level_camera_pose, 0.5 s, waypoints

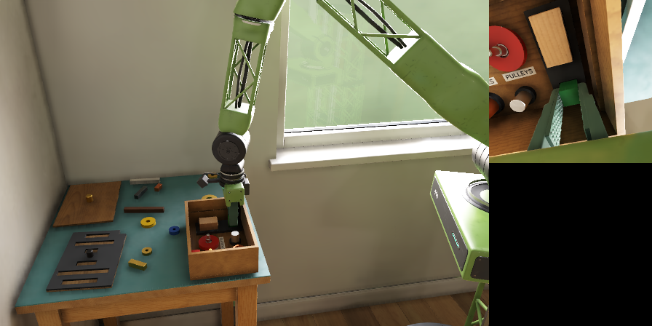R -35 657 933, 0 100 0, -17 0 99, 24. Base. Camera 681, 0 45 89, 100 0 0
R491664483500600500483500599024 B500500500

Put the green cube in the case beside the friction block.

R491666483500600500483500599014
